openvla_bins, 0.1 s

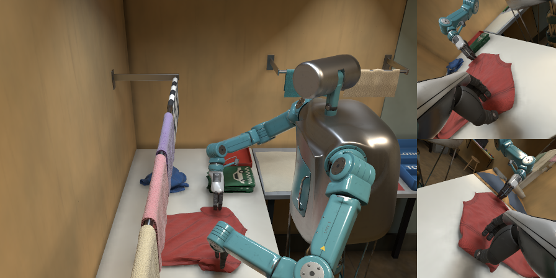R 42 270 1561, 0 89 45, -7 45 -89, 34, tips 15 22 125, 21 71 125, 4 71 125. L 44 410 1276, 0 89 45, 9 45 -89, 34, tips 15 -23 124, 21 -71 126, 4 -71 125. Base. Camera 986, 0 -89 -45

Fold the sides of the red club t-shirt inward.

128 128 128 128 128 128 91 128 128 128 128 128 128 128 128 128 128 128 128 128 128 128 90 128 128 128 128 128 128 128 128 128 128 128 128
